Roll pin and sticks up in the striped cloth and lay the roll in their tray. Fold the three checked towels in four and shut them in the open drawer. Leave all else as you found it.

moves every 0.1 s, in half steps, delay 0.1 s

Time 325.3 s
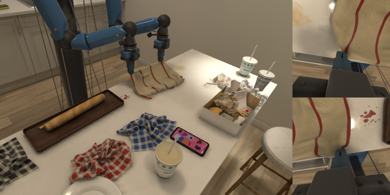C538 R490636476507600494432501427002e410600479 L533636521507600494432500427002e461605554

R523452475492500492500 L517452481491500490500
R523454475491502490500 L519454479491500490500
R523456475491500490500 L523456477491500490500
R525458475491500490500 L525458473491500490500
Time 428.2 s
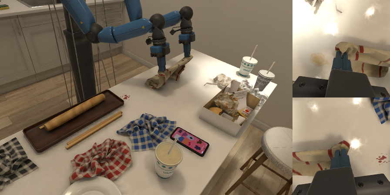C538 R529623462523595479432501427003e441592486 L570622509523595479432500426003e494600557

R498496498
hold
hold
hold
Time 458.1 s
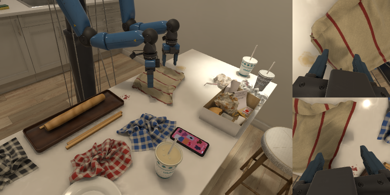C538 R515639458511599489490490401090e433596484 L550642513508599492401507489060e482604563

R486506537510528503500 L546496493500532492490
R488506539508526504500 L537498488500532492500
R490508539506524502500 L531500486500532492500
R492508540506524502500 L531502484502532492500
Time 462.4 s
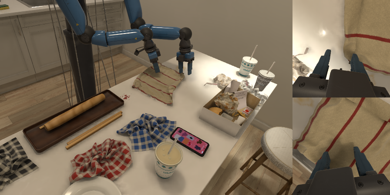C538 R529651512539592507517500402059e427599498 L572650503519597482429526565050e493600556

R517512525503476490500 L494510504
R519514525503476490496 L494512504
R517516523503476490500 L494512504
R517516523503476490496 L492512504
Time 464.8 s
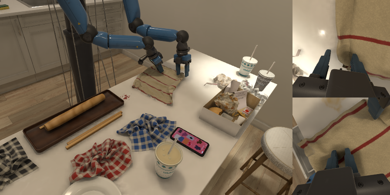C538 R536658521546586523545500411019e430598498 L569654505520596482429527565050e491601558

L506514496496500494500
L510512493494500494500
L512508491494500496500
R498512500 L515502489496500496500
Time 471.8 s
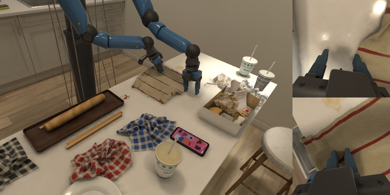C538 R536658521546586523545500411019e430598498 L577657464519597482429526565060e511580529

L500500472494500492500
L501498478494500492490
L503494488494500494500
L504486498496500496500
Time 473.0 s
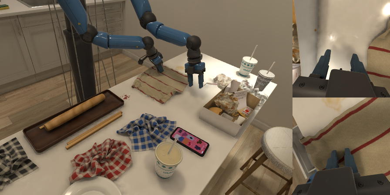C538 R536658521546586523545500411019e430598498 L579645462525594477431534564050e508585532

R496504498498502504513 L506498508498494502482
R492494494498504504500 L511494517498486506500
R489478491498506504500 L514492529498478508500
R487466487498506504500 L516490535497472510500
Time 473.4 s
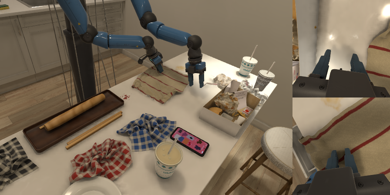C538 R535657520544587521544500410019e429599498 L581644465524594478426533558043e509585534

R485466483498508504500 L514492539497470512500
R481472481498510506500 L514492539497470512500
R481476475498514506500 L512496537499470510500
R482480467498520506500 L510500538499468510500
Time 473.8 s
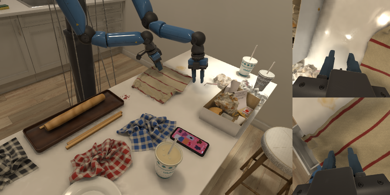C538 R531650516543589517537500407032e426600497 L584642474521596480412527538032e511585537

R484484455498526508500 L508500540499470510500
R483486441498532508500 L506500542498470508500
R486488429500532508500 L504502540498470508500
R488488421500532508500 L502500540499468510500
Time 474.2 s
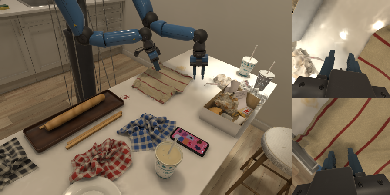C538 R527646504540591508517501401032e424600495 L586642482518597483404521516032e511587540

R493488416498532508500 L500500538499468510500
R495490414499532510500 L500502536498470508500
R499492416499532510500 L496502534498470508500
R504496420498532508500 L494500530499470510500
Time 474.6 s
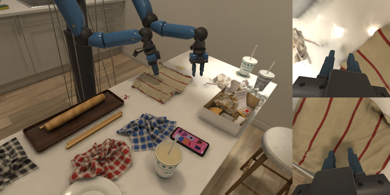C538 R526644486535594499492501400032e427599491 L586642491515598486401514493032e511589544

R508498427500532506500 L493500526500470508500
R510500431500532506500 L491502523500470508500
R514500433500532506500 L489504521500470508500
R518502435502532504500 L489508521500472506500
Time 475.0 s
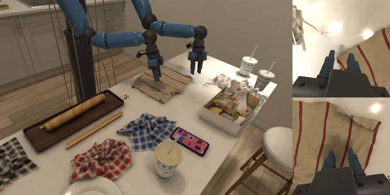C538 R528644470529595491468501405032e434596487 L584643496512599489405508469032e510590546

R522502435502532504500 L489510519500472506500
R526504434500532504500 L491512519500472506500
R530506434500532504500 L489514517500472506500
R533506438502532504500 L487514515500472506500
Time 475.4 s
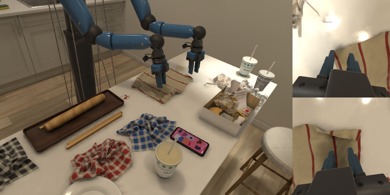C538 R534645455523596486446501416032e444589481 L582645500509599491414504450032e508591548

R529506450502526502500 L491512513500476504500
R520504465500518502500 L492508508500484504500
R509502483 L494504504500492502500
hold
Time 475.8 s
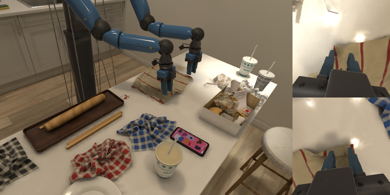C538 R539646445518597484432500427032e452582477 L580648502507599493423501437032e507592549

hold
hold
hold
hold
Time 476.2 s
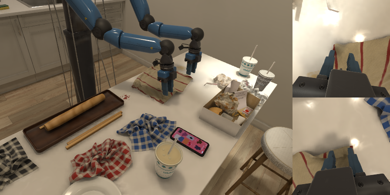C538 R539646445518597484432500427032e452583477 L580648503508599493423501436032e507592549

hold
hold
R500498500 L498498500
hold
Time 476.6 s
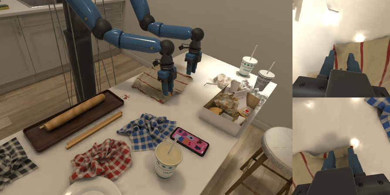C538 R539646445518597484432500426032e452583477 L580648503508599493423501436032e507592549

hold
hold
R494498496498494500528 L486498499498506500488
R488496493498486502500 L472496496496510498500
R481496491496478504500 L456494492494516498500
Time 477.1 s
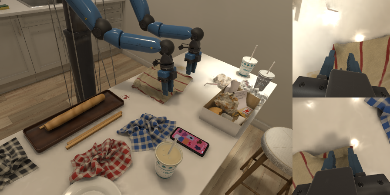C538 R539646445518597483435499424033e451584477 L578647502507599491421501439032e505594550

R477494489494472504500 L445494491492520498500
R473494489492470504500 L441494491492522496500
R477494491492468504500 L441496489492522496500
R480496493492468504500 L445496489492522498500
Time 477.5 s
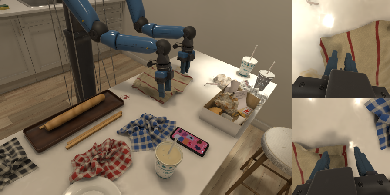C538 R534645442519597483452494412060e446587477 L566646500508598485413500451020e494599554

R484498493492470504500 L447498489492522498500
R486498493492470506500 L447498487492522498500
R486498495492468506500 L449498487492520498500
R486498497494468504500 L449496487492522498500
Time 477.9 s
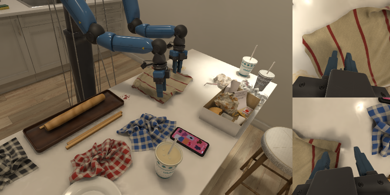C538 R531644441519596482472488405060e444589477 L556646498507597478406499465020e488602558

R488500497494470504500 L451498489492522498500
R492498496492470504500 L453498487492522498500
R494498498492468504500 L455498486492522496500
R496500500492468506500 L457500486490522497500
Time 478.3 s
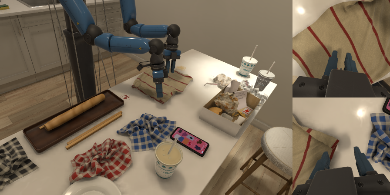C538 R528644440520596481500481402060e440591477 L544645494504596471401499483020e480604562

R498500500492470506500 L459500484492522498500
R500500500494472504500 L461500482492520500500
R500502502494474504500 L463502484492518500500
R502504502494476504500 L463504484492518500500
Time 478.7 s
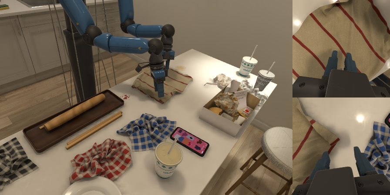C538 R527644440521596481523477405060e440591478 L535645491500593464400500499020e476605565

R504506504494476504500 L463508484492518502500
R506508508492476502500 L463510484492518502500
R507512510492478502500 L465512486494518500500
R509514510494478504500 L467516486494518500500
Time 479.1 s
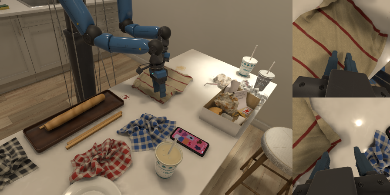C538 R529646441521596480540473413060e440591479 L527647487494591460401499513020e473605567

R511514509494476504500 L467518486492518502500
R513516511494476504500 L467520484492518502500
R513518513494476504500 L471522484492516502500
R515518515494476502500 L473522483492516502500
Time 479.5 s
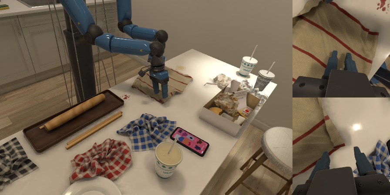C538 R531650443522596480556471423060e442590479 L520651484487589456404499526020e472605568

R515518517494478502500 L473522483492518500500
R513516515494482502500 L479518487494514500500
R509512512496486502500 L485512491496510500500
R504506506
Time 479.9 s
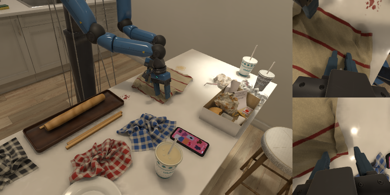C538 R534654447523595479568469434060e444589480 L515656481481587454407500537020e472605567

L498502498
L500500500
hold
hold
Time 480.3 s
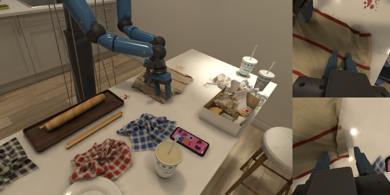C538 R534654447523595479569469435060e444589480 L514657480481586453408500538020e472605567

hold
L500502500
L500504500
L500506500
L500508500
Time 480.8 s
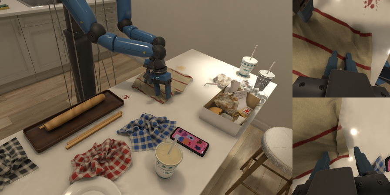C538 R534654447523595479569469435060e444589480 L514657480481586453408500538020e472605567

L500508500
L498510502500500500497
L498510500500500500496
L500510500502500500490
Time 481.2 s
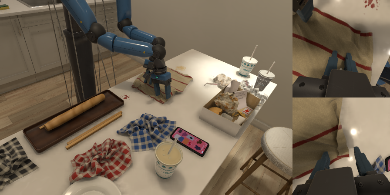C538 R534654447523595479569469435060e444589480 L514658480481586453408501538020e472605567

hold
L498510500502500500505
L498510502
hold
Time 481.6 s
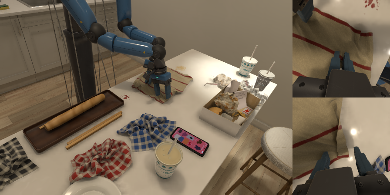C538 R534654447523595479569469435060e444589480 L514658480481586453408501539011e472605567

hold
hold
hold
R504504498498500500500
R510508495498500498500
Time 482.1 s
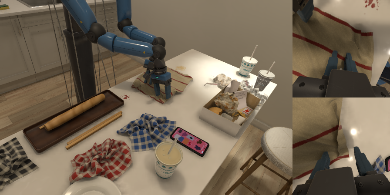C538 R534654447523595479569469435060e445589480 L514658480481586453408501539020e472605567

R514510493498500496500
R516510491496500496500
R517506489496500496500
R519500487498500496500
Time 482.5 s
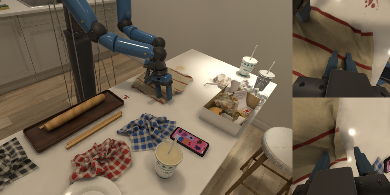C538 R537656446525594476569465436060e447587480 L514658480481586453408501539020e472605567

R517500485498500496500 L496510502
R519500485496500496500 L494510504
R519500485496500496500
R519500485 L492510506
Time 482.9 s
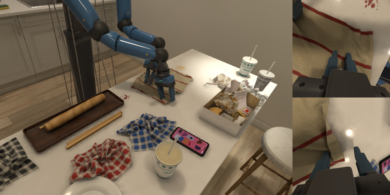C538 R541656443528593474568462437060e450585478 L514658480481586453408501538020e472605568

R521500483496500496500 L492510506
R521498483496500496496 L492510506
R519498483496500496500 L490510509
R519500483496500494500 L491510511
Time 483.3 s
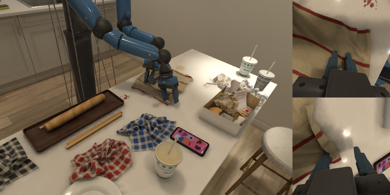C538 R545655439530591472567459438060e454580476 L513658481481586453408501538020e471605569

R519500485496500494500 L489510511
R521500485494500494496 L487510513
R521500483494500492500 L485510515
R521500485494500492496 L483510515
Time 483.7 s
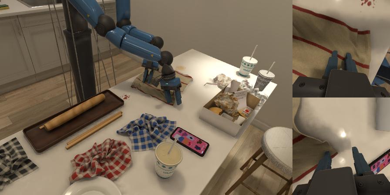C538 R550655436534589469565454439052e458577475 L511658483481586453408501538020e469606571

R521500485494500494500 L481510517
R519500487494500494497 L481510519
R515502487496500494500 L483510517
R512500491498500496500 L485510513
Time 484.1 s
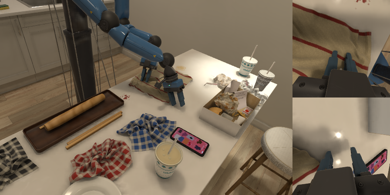C538 R554656433538586465563449441045e463570473 L508658486481586453408501538020e466606574

R508498496498500498500
hold
hold
hold
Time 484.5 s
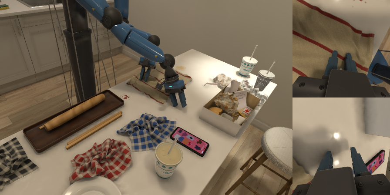C538 R555655432539585464562447442045e465568473 L507658487481586453408501538020e466606574

hold
R496492500502502500496 L498496506502498500510
R490482503506506502500 L502480508504494500500
R484472507508508502500 L510462505506490500500
R480468509510510501500 L518454507508488498500
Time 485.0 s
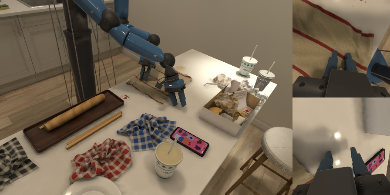C538 R554653432537586465561449439044e459575474 L508655488483587454406500535021e466606575

R478476509514516501496 L525464511510484497500
R480484507514524499500 L531478512510480499500
R482490505514528499496 L541488514510478499500
R482492505514528499500 L549490515510476499500
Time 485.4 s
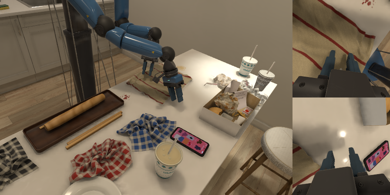C538 R549648434533589469551456426033e455579475 L514648490489590458403499523030e467606573

R484490503514528499497 L555490517510476499500
R482492503514528497500 L561492519512476499500
R482492505514530497500 L565494518512476499500
R482494505514530499500 L565494520510476499500
